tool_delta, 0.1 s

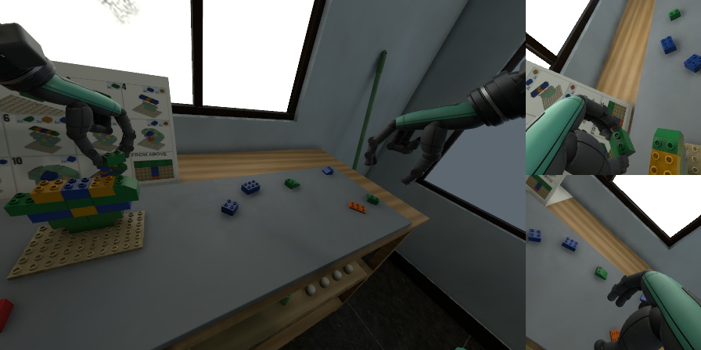R 275 122 299, 0 100 0, -52 0 85, 54, tips 15 12 124, 24 82 126, 6 81 125, -10 40 66, -22 40 59. L -261 195 307, 0 100 0, -41 0 -91, 26, tips 15 -25 124, 24 -66 125, 6 -66 125, -10 -41 57, -22 -40 52. Base. Head -28 12. Camera 342, 10 52 85, 98 -18 0

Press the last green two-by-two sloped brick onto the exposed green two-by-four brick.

R501500500500500500501t500500500i500500500l500500500 L491538492500500471486t503476493i498513496m499512495r500500499l500500500 B500500500
